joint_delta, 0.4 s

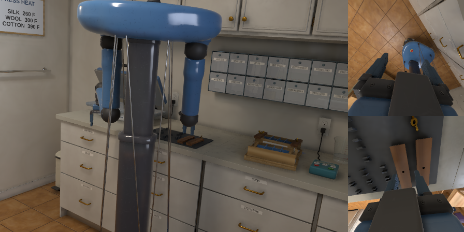R joints -4 5 103 0 -108 28, 459 -187 68, 0 0 -100, -40 -92 0, 46. L joints 30 -14 127 0 -113 -15, 300 343 91, 0 0 -100, 26 -97 0, 94. Torso joints 824. Base. Camera -1530 -348 591, 97 13 -21, 15 -99 9

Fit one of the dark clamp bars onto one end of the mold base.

R488500465501536517500 L501500499500500500500 B500500500
